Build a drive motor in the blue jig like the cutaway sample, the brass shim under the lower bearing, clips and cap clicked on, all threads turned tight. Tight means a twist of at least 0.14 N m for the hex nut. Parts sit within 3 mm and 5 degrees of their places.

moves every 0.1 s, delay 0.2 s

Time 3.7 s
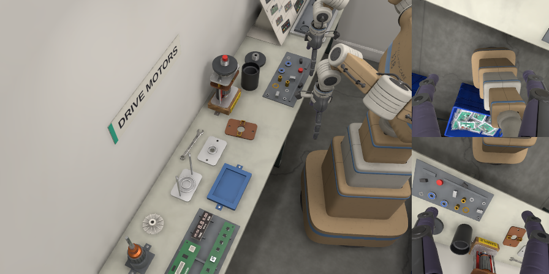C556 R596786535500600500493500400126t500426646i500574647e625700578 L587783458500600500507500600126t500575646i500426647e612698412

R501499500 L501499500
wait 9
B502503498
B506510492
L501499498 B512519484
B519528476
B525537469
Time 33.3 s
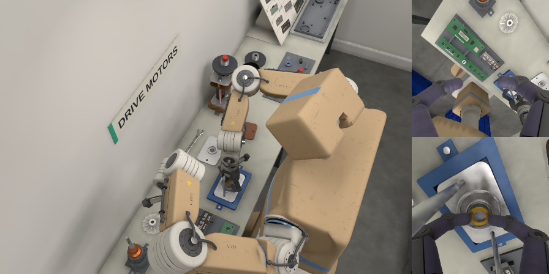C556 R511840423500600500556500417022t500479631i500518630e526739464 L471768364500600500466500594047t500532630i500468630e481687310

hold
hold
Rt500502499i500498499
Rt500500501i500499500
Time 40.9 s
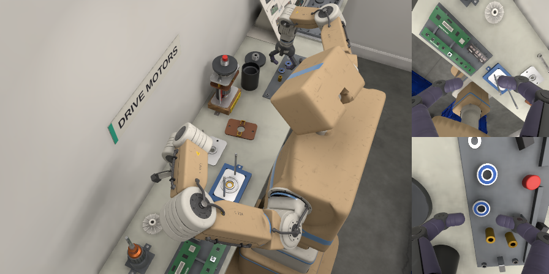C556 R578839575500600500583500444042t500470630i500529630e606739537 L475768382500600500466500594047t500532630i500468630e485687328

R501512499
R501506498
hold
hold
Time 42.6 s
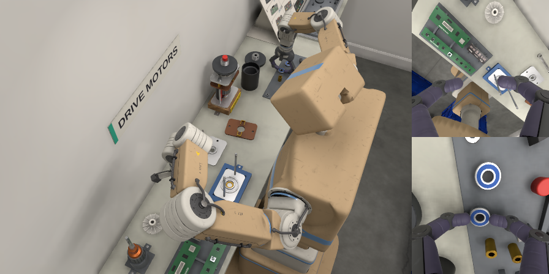C556 R578844575500600500583500445025t500478630i500520631e604742536 L475768382500600500466500594047t500532630i500468630e485687328

Rt500503499i500494498
Rt500504499i500494498
R501497498t500505498i500493497
R500491498i500492497
R499484495t500506497i500491496
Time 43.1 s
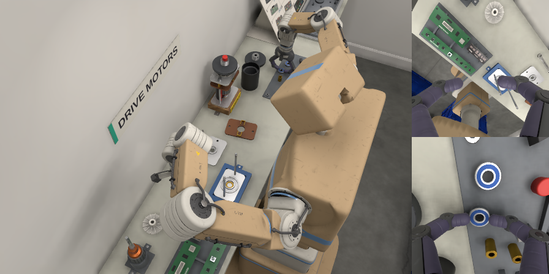C556 R579844575500600500583500445025t500478630i500519630e604742537 L475768382500600500466500594047t500532630i500468630e485687328

R497479486500501500500
R494475476500502500500t500507497i500489495
R490471464500502500500
R485469454499503500500
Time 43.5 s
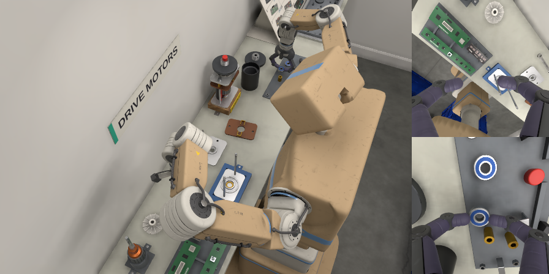C556 R577837570500600501583500444025t500478630i500519630e610738536 L475768382500600500466500594047t500532630i500468630e485687328

R481469446499504500500
R478471444499504500500
R476474441499504500500
R475477439499505500500
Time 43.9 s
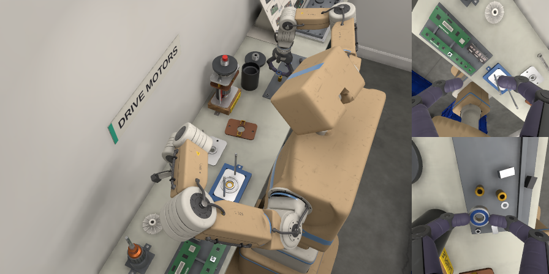C556 R568823547499600501579501439025t500478630i500519630e617736535 L475768382500600500466500594047t500532630i500468630e485687328

R474479439499505500500
R473481438498505499500e460480503
R472483438498506499500e451473501
R473484440499506500500e445471495
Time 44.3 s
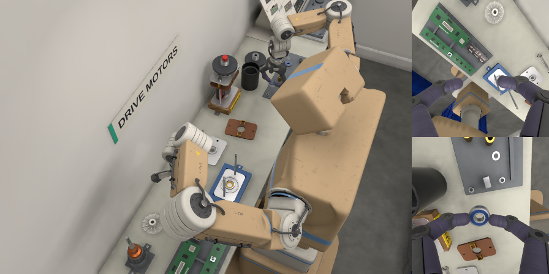C556 R557816523499600501575501434025t500478630i500519630e607731536 L475768382500600500466500594047t500532630i500468630e485687329

R472485438498506500500e440470489
R472486438498506499500
R471487438499506499500
R471487438499506500500
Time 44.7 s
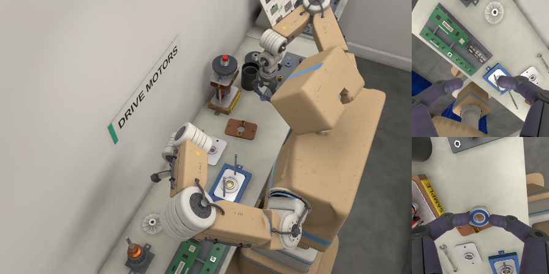C556 R546810501499600501570501428025t500478630i500519630e583719532 L475768382500600500466500594047t500532630i500468630e485687329

R471487439498506500500
R471486440498505500500e448486459
R471485441499505500500e453486454
R471483440499505500500e459487451
